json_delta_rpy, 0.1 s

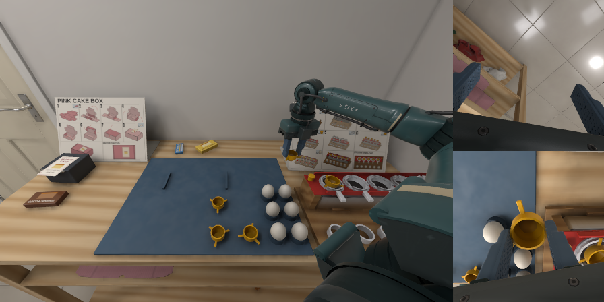R 396 -483 169, -1 0 -100, -32 -95 0, 40. L 314 475 207, 0 0 -100, 0 100 0, 110. Base. Head -31 35. Camera 105 -43 511, 70 -41 -58, -51 -86 0

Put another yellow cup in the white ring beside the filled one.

{"right": {"grip": 0.33}, "base": {"forward": -3.3, "left": -7.8, "turn_left": -2.9}}
